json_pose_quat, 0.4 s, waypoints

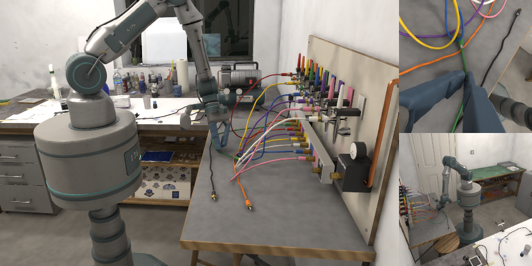R 468 118 872, 22 -48 -85, -91 -42 0, 4. Base. Camera 543 -916 1363, -14 91 -38, 99 13 -4
{"arm": {"position": [0.468, 0.118, 0.872], "rotation": [0.150, 0.810, -0.517, 0.233], "gripper": 0.004}, "base": [0.000, 0.000, 0.000]}

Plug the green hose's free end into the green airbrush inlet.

{"arm": {"position": [0.456, 0.143, 0.870], "rotation": [0.148, 0.811, -0.518, 0.229], "gripper": 0.007}}
